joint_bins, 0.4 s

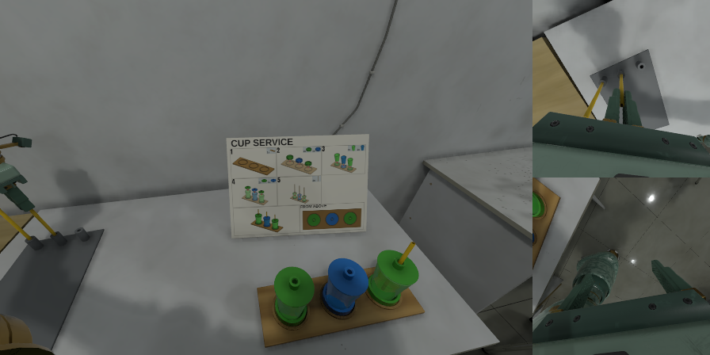R joints 65 83 -33 141 153 -136 111, 324 -336 235, 0 -1 -100, -4 -100 1, 102. L joints 112 105 -95 66 124 -114 3, 246 754 165, 1 -1 -100, 9 -100 1, 7. Torso joints 248. Base. Head 27 37. Camera 182 39 541, 71 36 -60, 46 -89 0

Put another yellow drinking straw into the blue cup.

128 128 128 128 128 128 128 236 121 125 157 126 138 96 145 15 128 128 128 128 128 128
